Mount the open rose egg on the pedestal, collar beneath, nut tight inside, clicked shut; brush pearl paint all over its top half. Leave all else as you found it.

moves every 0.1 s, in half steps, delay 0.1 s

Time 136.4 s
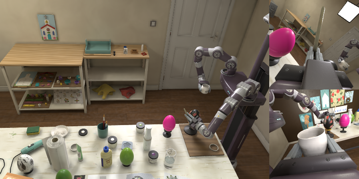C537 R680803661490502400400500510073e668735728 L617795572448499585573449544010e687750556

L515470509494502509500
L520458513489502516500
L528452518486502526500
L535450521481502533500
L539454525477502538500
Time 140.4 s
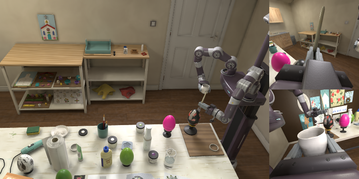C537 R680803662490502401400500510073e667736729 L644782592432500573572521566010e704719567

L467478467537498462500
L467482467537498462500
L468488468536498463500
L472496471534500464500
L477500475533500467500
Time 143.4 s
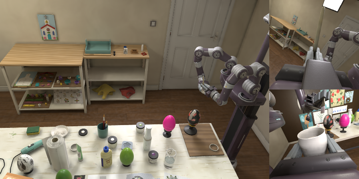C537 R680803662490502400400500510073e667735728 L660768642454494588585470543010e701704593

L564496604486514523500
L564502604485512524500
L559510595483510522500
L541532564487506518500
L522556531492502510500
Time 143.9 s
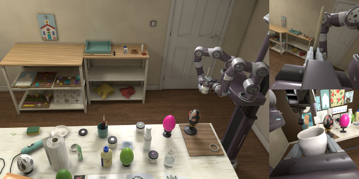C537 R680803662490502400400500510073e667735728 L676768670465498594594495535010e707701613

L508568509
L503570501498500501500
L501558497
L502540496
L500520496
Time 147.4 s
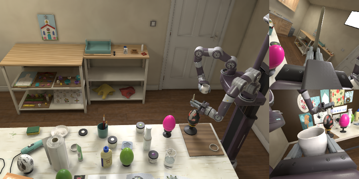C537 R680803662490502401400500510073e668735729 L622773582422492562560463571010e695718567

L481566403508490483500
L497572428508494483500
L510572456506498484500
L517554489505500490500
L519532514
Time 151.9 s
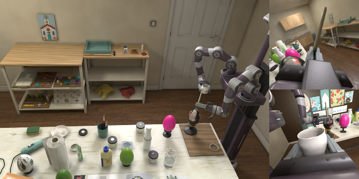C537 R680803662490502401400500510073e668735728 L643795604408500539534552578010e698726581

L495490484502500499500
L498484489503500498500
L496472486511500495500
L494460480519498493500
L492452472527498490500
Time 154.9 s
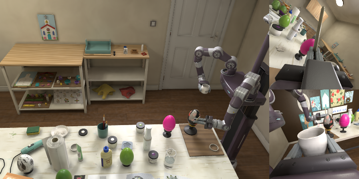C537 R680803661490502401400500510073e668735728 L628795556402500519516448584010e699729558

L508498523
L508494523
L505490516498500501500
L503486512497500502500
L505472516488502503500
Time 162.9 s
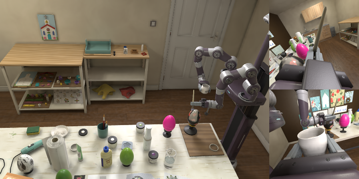C537 R680803662490502401400500510073e668735728 L633795605400500499499552585010e690726605

L502498485
L503496472
L504492476503500501500
L503484486506500501500
L504472483512500500500
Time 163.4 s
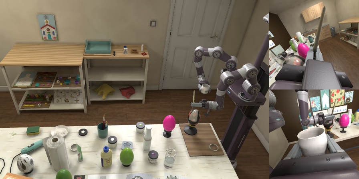C537 R680803662490502401400500510073e668735728 L633795601400500499499551586010e690726601

L505460478520500502500
L504452469530498502500
L503450460539498501500
L503456456544500503500
L503464453547500503500
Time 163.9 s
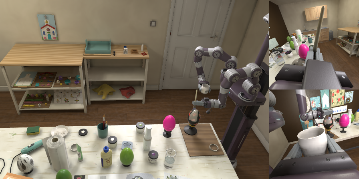C537 R680803662490502400400500510073e668735728 L633784594400500499499529596010e694715595

L503468448549500502500
L503476448553500502500
L503484448553498502500
L504490450553498502500
L504494455550500501500
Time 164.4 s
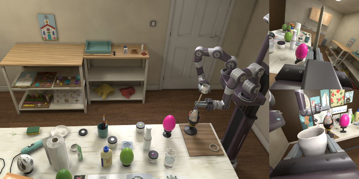C537 R680803662490502400400500510073e668735728 L633777581400500499499479598010e699709585

L504494462543500501500
L503488475534498502500
L504480483527498502500
L507470470515494502500
L510470449503488501500
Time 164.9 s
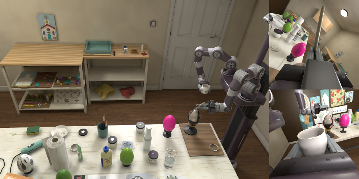C537 R680803661490502401400500510073e668735728 L633775572400500498498443582010e701707579

L516508425497486499500
L522556412496484500500
L522586431493482500500
L520596461492482498500
L516580492493486497500
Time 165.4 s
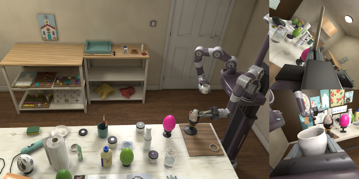C537 R680803662490502401400500510073e668735728 L637782554401499485488445582010e702715569

L510556512494490499500
L506528513496494498500
hold
L504500502
hold
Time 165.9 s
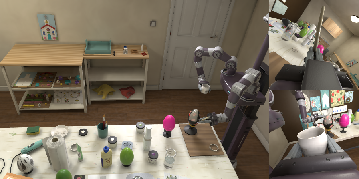C537 R680803662490502401400500510073e668735728 L639795554403500477481448583010e698727568

hold
L501498509501500502500
L500498519
L500498522
L498494523
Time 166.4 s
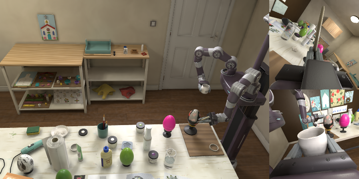C537 R680803661490502401400500510073e668735728 L639796556403500477481448583010e697727570

L499490517498500501500
L499484513496502500500
L498472515489502498500
L498460523481500496500
L496452531470500493500
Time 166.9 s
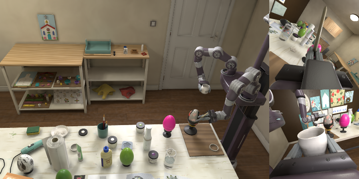C537 R680803661490502400400500510073e668735728 L638792560403499478481453586010e696724574

L493450538461502491500
L490454544457502492500
L490462547453500490500
L491470549450500489500
L490476551450500489500
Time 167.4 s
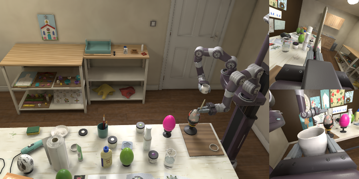C537 R680803661490502400400500510073e668735728 L636781570403499478478490597010e697712584

L490482551449502487500
L491488549449502487500
L492494543453500490500
L493496538456500490500
L496490527466502491500
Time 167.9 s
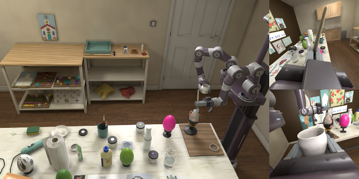C537 R680803662490502401400500510073e668735728 L633777582403500478479540589010e696708596

L496480517475500495500
L493470526486494497500
L487470546497488499500
L475508568503486501500
L465556579506484501500
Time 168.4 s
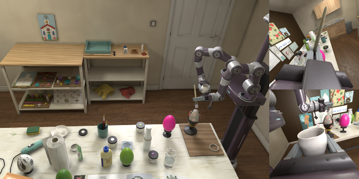C537 R680803661490502401400500510073e668735728 L630772591403500474479558579010e698704606

L468586558507484503500
L479596527508486502500
L491582501508488502500
L501556487506492501500
L506528487503496501500
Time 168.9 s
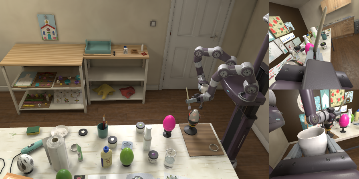C537 R679803662490502401400500510073e668735728 L623792603408499460466553578010e688724623

hold
hold
hold
hold
hold
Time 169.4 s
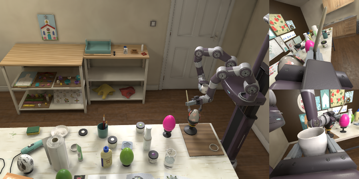C537 R680803662490502401400500510073e668735728 L623796602409500459464552578010e687728623

L502498496
L502496496
hold
hold
hold
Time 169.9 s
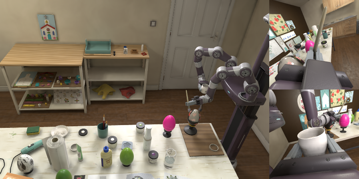C537 R680803662490502401400500510073e668735728 L623795602409500459465552578010e687728623

L505498490502498499500
L509498480
L514498477
L514496477
L510490482501500502500
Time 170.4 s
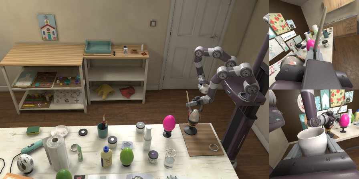C537 R680803662490502400400500510073e668735728 L624795599409501458464552578010e687727621

L507486488504500502500
L507474486510498505500
L513460480518498510500
L517452470527500513500
L519450462535500518500
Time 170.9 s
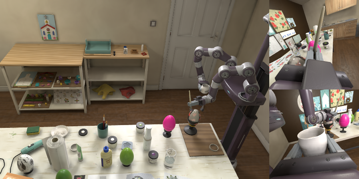C537 R680803662490502400400500510073e668735728 L626790595409501458462543582010e689721617

L521456458539498520500
L521464455543498522500
L522470453546500523500
L522478453547500522500
L523484454548498524500
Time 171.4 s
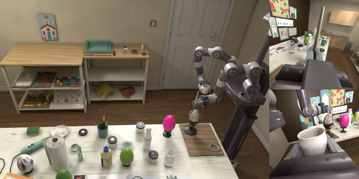C537 R680803662490502400400500510073e668735728 L631779584409500459459499591010e695711608

L523490454548498524500
L521496458545500521500
L520500464541500519500
L517504468535498518500
L515504471531498516500
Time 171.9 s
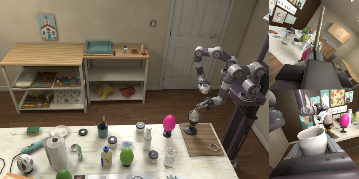C537 R680803662490502400400500510073e668735728 L636777573409500458463452580010e699709598

L512504478525500513500
L511500484517500508500
L508484490513500506500
L506470494508500505500
L503476498504500502500
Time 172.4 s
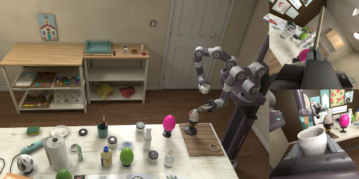C537 R680803662490502400400500510073e668735728 L639777567409500458469432566010e701708594

hold
L502498499
hold
L503498501
L504496514498508501500
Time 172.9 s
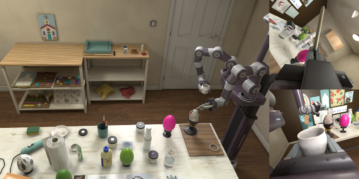C537 R680803662490502401400500510073e668735728 L639774567409500458470431565010e702706594

L504494533494516502500
L507490562488530503500
L506486591482542505500
L510484612478552507500
L514484626477558508500
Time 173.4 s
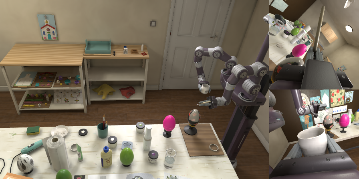C537 R680803662490502400400500510073e668735728 L640772580403496477485436576010e703706595

L522486631478560510500
L526486630478560510500
L533486630477558512500
L542488625477556512500
L548490624477554512500
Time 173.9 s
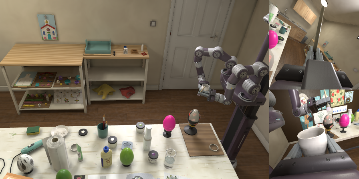C537 R680803662490502400400500510073e668735728 L646769615406488532533454582010e705707597

L556490621478552514500e495494522
L563492617479550516500
L566494614478550514500
L568498611478548514500
L573500607479546516500e504486540
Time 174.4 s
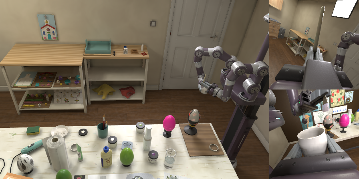C537 R680803662490502400400500510073e668736728 L661767648433489573573477564010e705705605

L575504602477544517500
L570516591475542516500
L549538561481528512500e487514532
L526556529489514505500e467538523
L509566506494506502500
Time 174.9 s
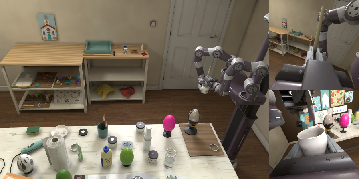C537 R680803662490502401400500510073e668735728 L678771673464498593593498536010e706704616

L504568500
L503558498
L503542498
L498520497
L497504495
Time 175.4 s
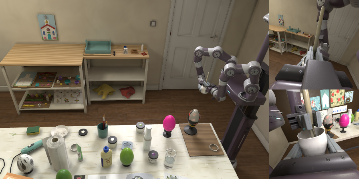C537 R680803662490502401400500510073e668735728 L679787674467500594594500533010e698718619

L506498498
L514498503
L504498500
L491498494
L495498496
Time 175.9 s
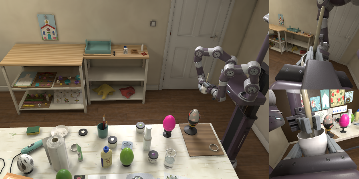C537 R680803662490502400400500510073e668735728 L679788674467501594594500533010e698719619

L504496500
L510482501
L507462500
L504436500
L500420493503498501500
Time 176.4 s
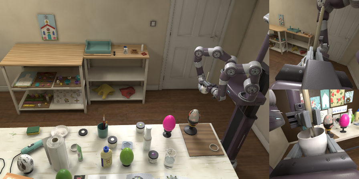C537 R680803662490502400400500510073e668735728 L679784674466501594594500534010e699715618

L480426465512490497500
L457444433521478496500
L440462406525468494500
L433478391526460493500
L434486386525456494500
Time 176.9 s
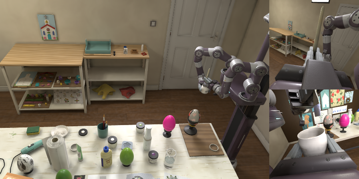C537 R680803662490502401400500510073e668735728 L670767661453492588588491547010e703704609

L436490382522454493500
L441494378520454494500
L445496374520452494500
L452500372520450494500
L458502370517450494500
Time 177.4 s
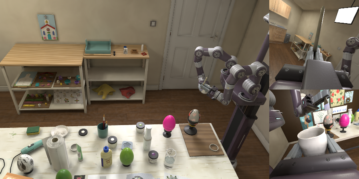C537 R680803662490502401400500510073e668735728 L653765629421481558561474575010e701708595

L464506366517448494500
L473510365517444494500
L487516364517442494500
L498522363517442494500
L511532365517440494500
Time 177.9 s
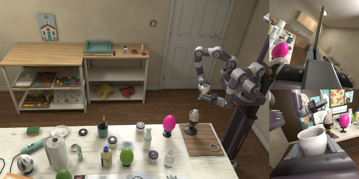C537 R680803662490502401400500510073e668735728 L644768594403480511519458589010e700710587

L523544369516438492500
L534562379514438489500
L536576396514442484500
L529584427513448482500
L518580458510458486500
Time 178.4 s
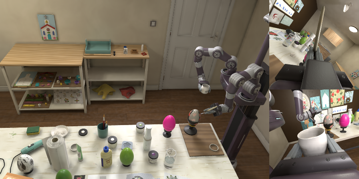C537 R680803662490502401400500510073e668735728 L649782561410491457468448579010e697718583

L503558493506476491500
L491536515
L493516514
L500504504500498500500
Le529496512
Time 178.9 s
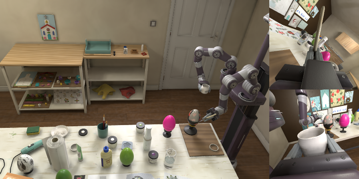C537 R680803662490502401400500510073e668735728 L649795558420500440449448568010e690727591

Le533496507
L503498501
hold
L499498503
L493498512
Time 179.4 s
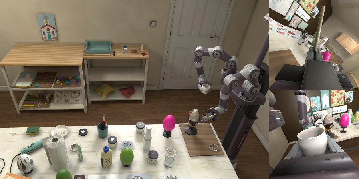C537 R680803662490502401400500510073e668735728 L649795558420500440449448568010e693727592

L490498521499502498500
L495494518
L498486511496500498500
L493470512490500492500
L489458516482500487500
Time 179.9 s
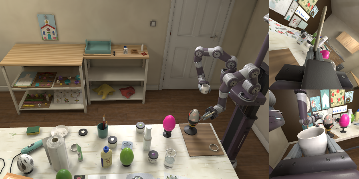C537 R680803662490502400400500510073e668735728 L647794561420500440448450569010e692725596

L485452524475500483500
L479450530470502479500
L475456535467502474500
L473462536462500470500
L471468540459500469500
